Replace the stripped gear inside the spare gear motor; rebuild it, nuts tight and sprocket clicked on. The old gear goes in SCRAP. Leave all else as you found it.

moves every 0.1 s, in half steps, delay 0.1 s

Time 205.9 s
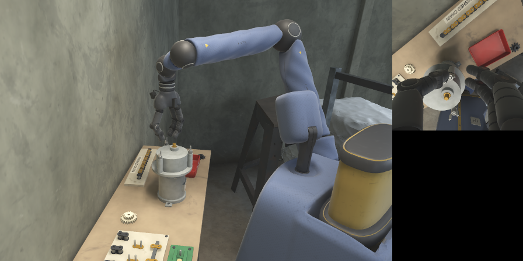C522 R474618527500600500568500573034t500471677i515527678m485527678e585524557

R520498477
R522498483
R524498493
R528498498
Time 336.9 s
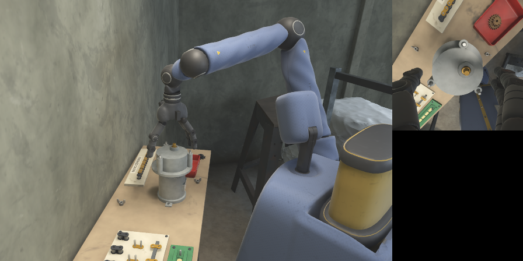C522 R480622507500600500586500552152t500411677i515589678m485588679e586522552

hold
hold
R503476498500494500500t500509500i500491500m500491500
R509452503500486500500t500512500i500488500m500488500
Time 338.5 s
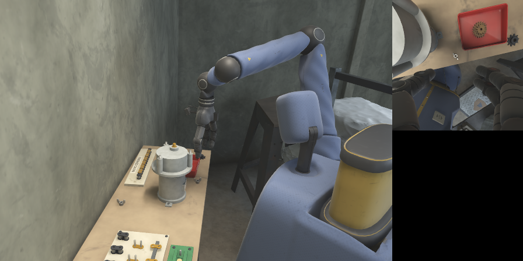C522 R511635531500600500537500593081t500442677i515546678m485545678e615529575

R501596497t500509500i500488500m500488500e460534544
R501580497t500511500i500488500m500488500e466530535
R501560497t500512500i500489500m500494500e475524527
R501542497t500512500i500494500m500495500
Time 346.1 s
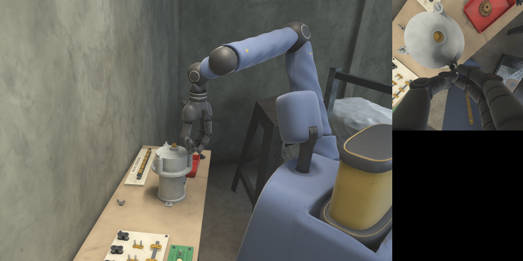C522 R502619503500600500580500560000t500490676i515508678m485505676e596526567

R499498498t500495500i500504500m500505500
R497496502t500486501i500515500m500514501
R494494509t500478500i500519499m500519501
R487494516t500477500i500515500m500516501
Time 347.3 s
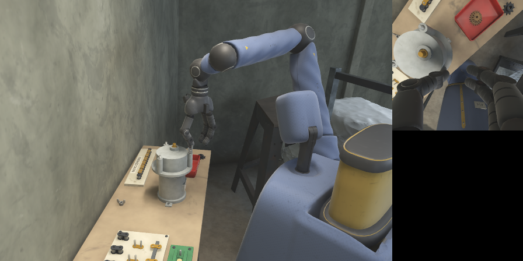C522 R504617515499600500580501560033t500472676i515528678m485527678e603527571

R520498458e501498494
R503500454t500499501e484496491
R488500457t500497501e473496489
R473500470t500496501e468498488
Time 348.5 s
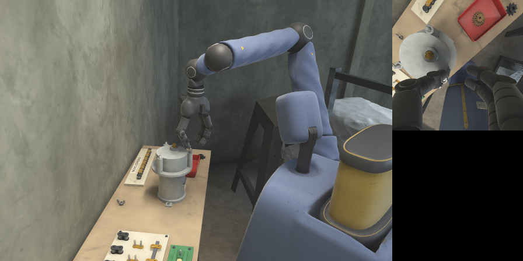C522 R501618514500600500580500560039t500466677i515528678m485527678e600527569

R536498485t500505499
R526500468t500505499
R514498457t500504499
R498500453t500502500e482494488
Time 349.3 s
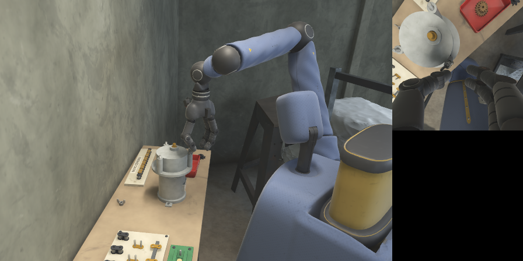C522 R504618505500600500580500560029t500475676i515528678m485527678e599526567

R474500530t500495501
R488498539t500495501
R505498543
R521498534t500501500
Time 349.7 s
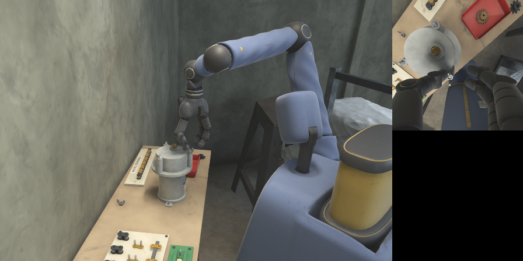C522 R499618511500600500580500560037t500467677i515528678m485527678e597526567

R532500519t500503499
R537498497t500504499
R534498479t500505499
R523498463e508496497
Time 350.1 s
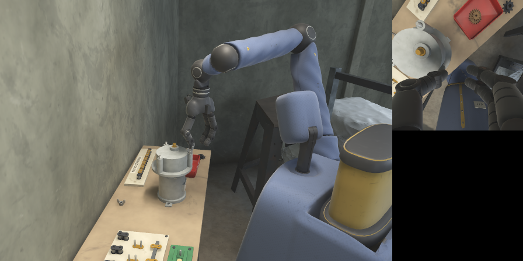C522 R506618514500600500580500560036t500468677i515528678m485527678e604527571

R509498456t500503499e493496490
R491500455t500501500e477496487
R477500462e469498487
R469502480t500498501e469498490
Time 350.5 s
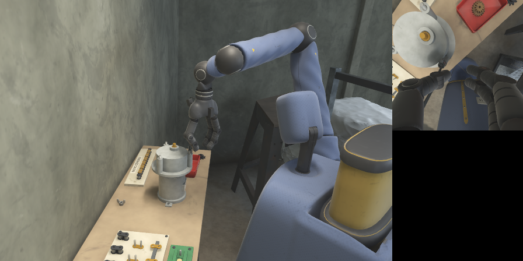C522 R506618506500600500580500560030t500475676i515528678m485527678e603526569

R468502495t500496501e477502494
R473500506t500495501
R479500512t500495501
R487498513t500496501
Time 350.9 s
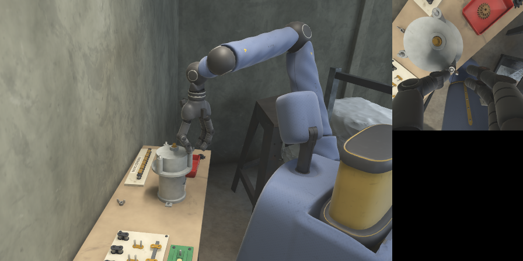C522 R501619506500600500580500560033t500472676i515528678m485527678e597526566

R494498516
R498498516
R500498514
R502500513t500502500
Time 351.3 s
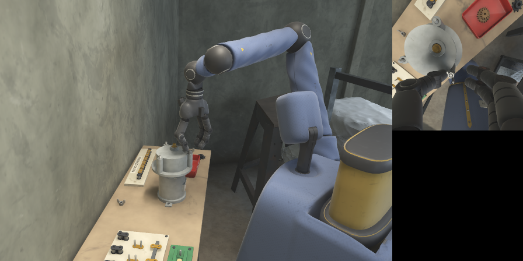C522 R499618509500600500580500561038t500467677i515528678m485527678e597526566

R505500511t500504499
R504498507t500505499
Rt500506499
Rt500508498
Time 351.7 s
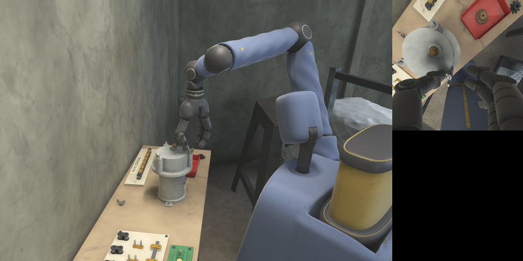C522 R500618511500600500580500560039t500465678i515528678m485527678e598526568

Rt500509498
R502498499t500510498
R494498492t500511498
R490494485t500506498i500499500
R493474486t500505498i500497499m500498499
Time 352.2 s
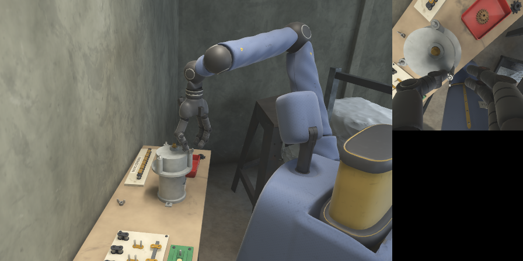C522 R499618510500600500580500560035t500470677i515528678m485527678e597526567

R496452491t500505498i500495499m500495499
R483440490t500508498i500491498m500491498
R462446482
R433470473500498500500t500497502i500503501m500503501e455482444
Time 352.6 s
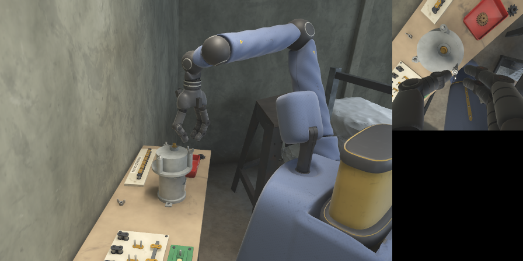C522 R496609508500600500580500560021t500478675i515521677m485521677e598523561

R413498464500496500500
R397520461500494500500
R387532458500494500500
R389542457501492502500
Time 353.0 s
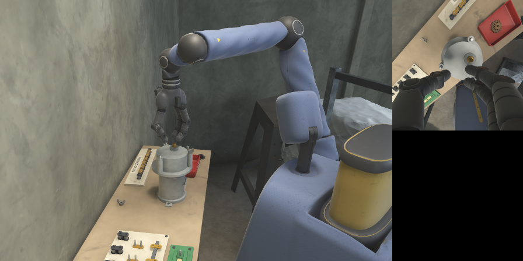C522 R476609501501600500578500563029t500474677i515525678m485525678e583521549

R396552457
R407564462
R414574466499498503500
R425584471
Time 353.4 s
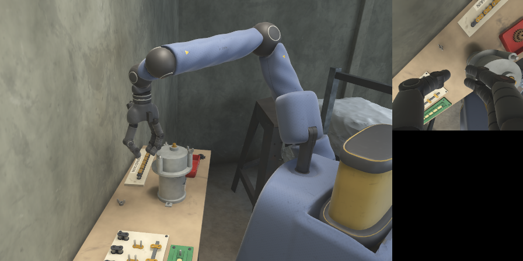C522 R455621493501600500576499565029t500473677i515526678m485525678e561527540

R440592475
R453598481
R467600486
R479594490
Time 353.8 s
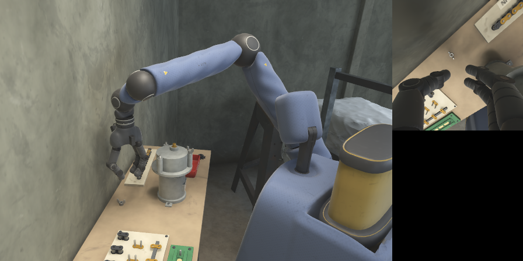C522 R442641488501600500576499566029t500473677i515526678m485525678e544537539

R488580493e463538520
R495562496
R501544497
R502522499
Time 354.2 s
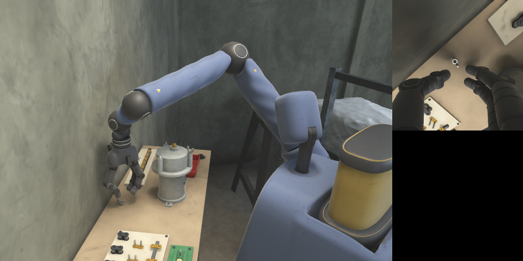C522 R440656487500600500576500566030t500473677i515526678m485525678e536545543

hold
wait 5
R502498499
hold
hold
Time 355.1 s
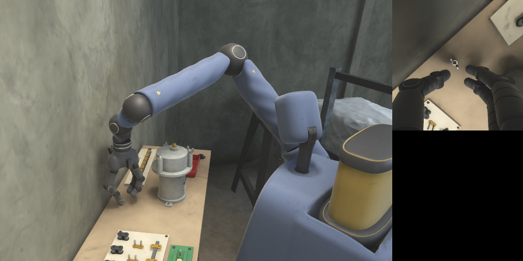C522 R440659487500600500576500565030t500473677i515526678m485525678e535546544

R501514497500506500500
R501528497500510500500
R502532499
R502524499
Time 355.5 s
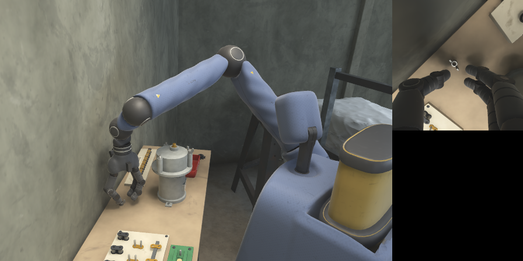C522 R440663487500600500578500562030t500473677i515526678m485525678e533548545

R501516497
R501510497
hold
R502500499
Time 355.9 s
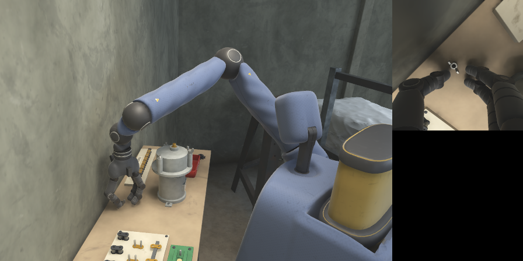C522 R440667487500600500578500562030t500473677i515526678m485525678e531550547

Rt500505500i500496500m500496500
Ri500495500
Rt500506500i500495500m500495500
Rt500506500i500495500m500495500
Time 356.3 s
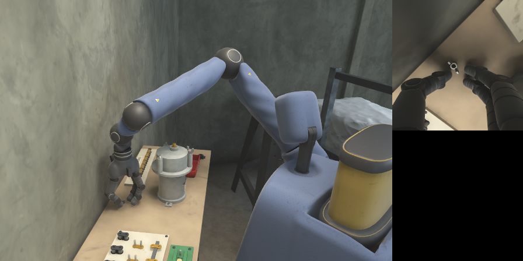C522 R440667487500600500578500562022t500477677i515522678m485522678e531551547

Rt500505500i500495500m500496500
Rt500506500i500495500m500495500
Rt500506500i500495500m500495500
Rt500505500i500495500m500495500
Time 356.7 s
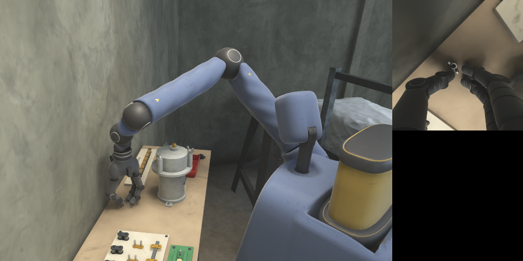C522 R440667487500600500578500562010t500484677i515517678m485517678e531551547

Rt500506500i500495500m500495500
Rt500505500i500495500m500495500
Ri500495500m500495500
Ri500495500m500495500
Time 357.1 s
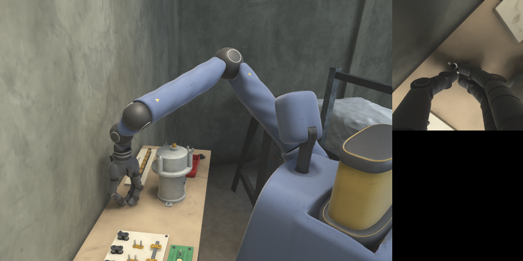C522 R440667487500600500578500562000t500491677i515511678m485511678e531551547

Rt500503498i500498499m500499499
Rt500507496i500496497m500498498
Rt500510495i500494496m500496497
R502494499i500493497
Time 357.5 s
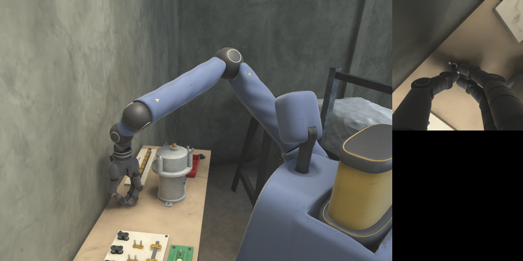C522 R440667487500600500578500562000t500493676i515510678m485508677e531551547

R502474499500502500500t500507497
R502450499500504500500i500492497
R503426498500510500500
R506408498502514499500
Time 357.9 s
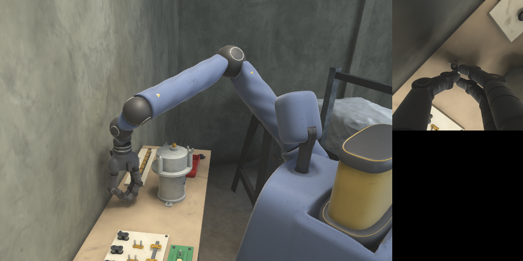C522 R440660487500600499580500560000t500494675i515510678m485507676e533548546

R513390498502516499500
R522380497500518500500
R534380501500520500500
R546386503500520500500e564448476
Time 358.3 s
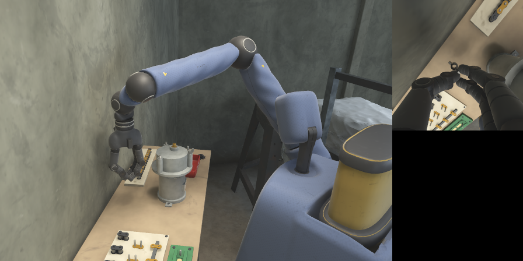C522 R444637487500600499587501550000t500494675i515510678m485507676e542539541

R557398502502518499500e570448479
R569412502502518499500e582444478
R580434504501516497500e584452496
R587452504499514498500e577468518
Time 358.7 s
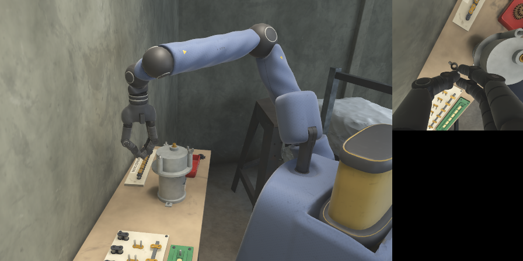C522 R457616488499600500593501538000t500494675i515510678m485507676e558528538

R583472505499514498500e561486536
R571490505501512497500
R544512501502508499500
R521526498502504499500
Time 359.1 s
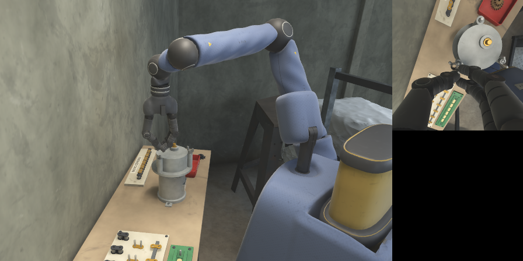C522 R473611490499600500596501529000t500494675i515510678m485507676e572523544

R505522497
R501508497
R501500497499500498500
hold
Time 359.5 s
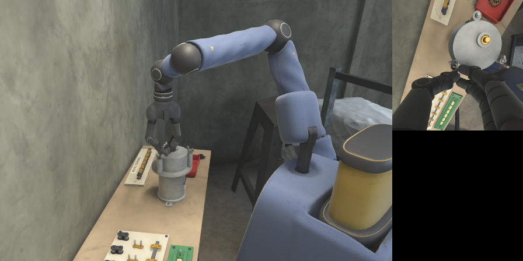C522 R474615490500600500596500527000t500494675i515510678m485507676e572524547

hold
R499500496
R498504494
R498508497
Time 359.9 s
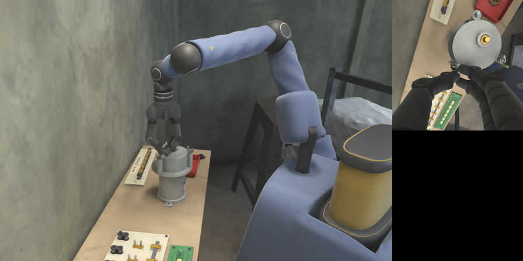C522 R474615490500600500596500527000t500494675i515510678m485507676e572525548

R499512498t500505498i500491496
R501512497500506500500
R499510496500514500500
R496506493501524502500
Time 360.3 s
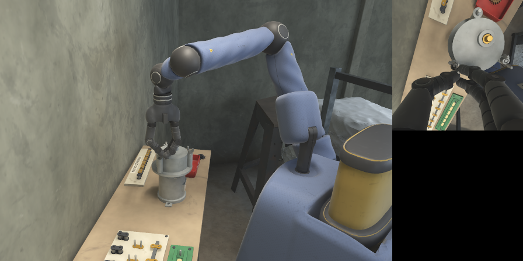C522 R474618490500600500597500524000t500494676i515510677m485507676e571526549

R493502493501534502500
R494498494500540500500e501496490
R494498494500538500500e508490483
R497498495500524500500e503494491
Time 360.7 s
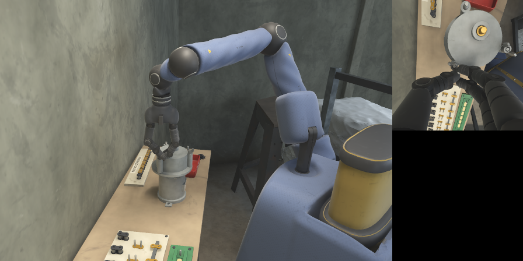C522 R473619489500600500600500500000t500494676i515510677m485507676e569527550

hold
hold
hold
R498498497501508502500t500503499i500496499m500498500
